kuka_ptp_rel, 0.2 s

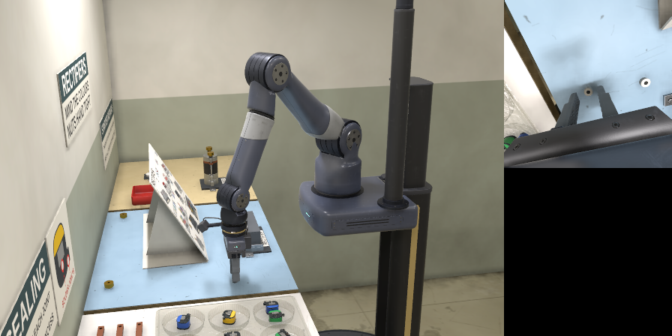R joints -32 56 96 -1 27 33, 416 222 27, 1 0 -100, 0 -100 0, 34. Torso joints 581. Base. Camera 560 1570 771, -14 -94 -31, -99 15 -2

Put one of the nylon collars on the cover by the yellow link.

PTP_REL {A1 -0.02, A2 1.46, A3 -0.45, A4 -0.03, A5 -1.00, A6 0.05}
